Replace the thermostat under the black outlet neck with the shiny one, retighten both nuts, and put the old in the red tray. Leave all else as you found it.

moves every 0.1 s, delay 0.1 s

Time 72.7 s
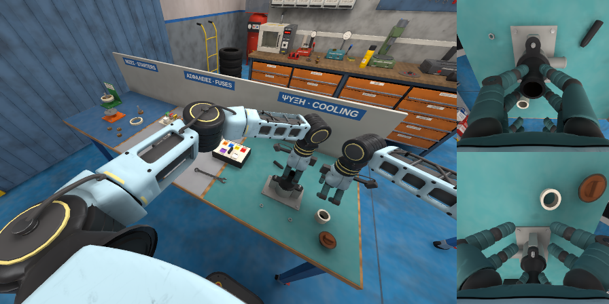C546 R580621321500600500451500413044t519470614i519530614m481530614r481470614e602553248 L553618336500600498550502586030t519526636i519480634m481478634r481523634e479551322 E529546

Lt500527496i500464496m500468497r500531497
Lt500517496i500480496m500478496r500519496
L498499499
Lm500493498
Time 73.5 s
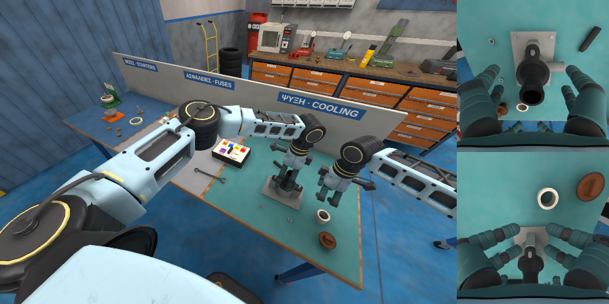C546 R577622318500600500451500413029t519478610i519523611m481523610r481477611e601553247 L548619338500600499550501587095t519556631i519444632m481444632r481556631e475551323 E529546

R468507473t500508496i500495496m500495496r500505496 L455500511501499500500t500488498i500511500m500511499r500488498
R469508473t500503500i500497500m500497500r500503500 L459503492501499500500t500488492i500512495m500512493r500488493
R472509475t500504498i500493496m500493496r500507496 L465505471t500484485i500512489m500513487r500485486
R474512477t500498501i500500501m500500501r500501501 L469506455t500485484i500517482m500517483r500484483e470496506
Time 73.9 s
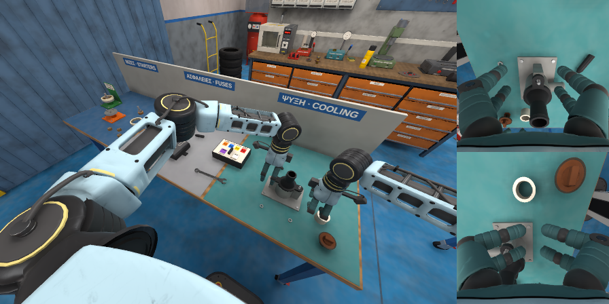C546 R567626310501600501451501413018t519484608i519518608m481518608r481482608e604554244 L534620340500600500549499587068t519541626i519456629m481457628r481542627e462549329 E529546

R478517481t500498501i500501501m500501501 L473511450t500488487i500514484m500514485r500487486e477498504
R481523486 L477519454t500491492i500511488m500510489r500491490e486502502
R486529492 L483531465t500492496i500509493m500508494r500492494e495510501
R489534497e496512504 L490545480t500492498i500508496m500509497r500491497e503519500
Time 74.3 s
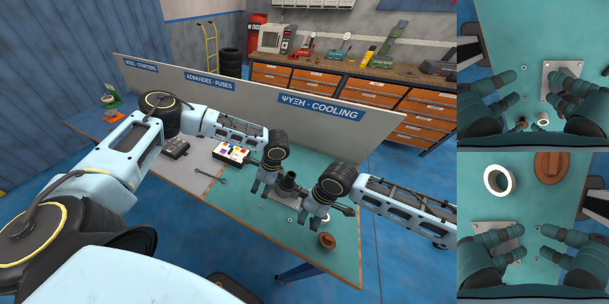C546 R560632304500600500451501413019t519482609i519517609m481517609r481483609e604557244 L526625325500600501549499587036t519525610i519473612m481474611r481527611e452548331 E529546

R491536499e491517508 L496554491i500509498m500508498r500492498e510526499
R493537501r500499500 L499559497i500504499r500495499e511529497
R493535500 L499553498t500498499i500503499r500498499
R496529500 L499539498t500495498i500506497m500506497r500494497
